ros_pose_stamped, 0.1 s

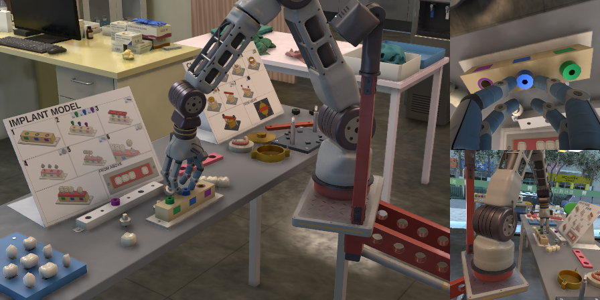R 691 252 67, 12 -8 -99, 51 86 -1, 21, tips 18 -18 147, 18 19 147, -18 16 147, -18 -17 147. Base. Camera 82 1786 826, 28 -88 -37, -95 -30 0
pose: {position: {x: 0.6913, y: 0.2519, z: 0.0673}, orientation: {x: 0.263, y: 0.962, z: -0.022, w: 0.066}}
gripper: {position: 0.0213}
thumb: {thumb_x: 0.0182, thumb_y: -0.0181, thumb_z: 0.1473}
index: {index_x: 0.0184, index_y: 0.0192, index_z: 0.1470}
middle: {middle_x: -0.0184, middle_y: 0.0155, middle_z: 0.1467}
ring: {ring_x: -0.0184, ring_y: -0.0167, ring_z: 0.1465}
base: {forward: 0.0000, left: 0.0000, turn_left: 0.000}

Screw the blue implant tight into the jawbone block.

pose: {position: {x: 0.6863, y: 0.2478, z: 0.0673}, orientation: {x: 0.446, y: 0.892, z: -0.035, w: 0.065}}
gripper: {position: 0.0055}
thumb: {thumb_x: 0.0182, thumb_y: -0.0101, thumb_z: 0.1443}
index: {index_x: 0.0184, index_y: 0.0102, index_z: 0.1441}
middle: {middle_x: -0.0184, middle_y: 0.0095, middle_z: 0.1437}
ring: {ring_x: -0.0184, ring_y: -0.0107, ring_z: 0.1435}
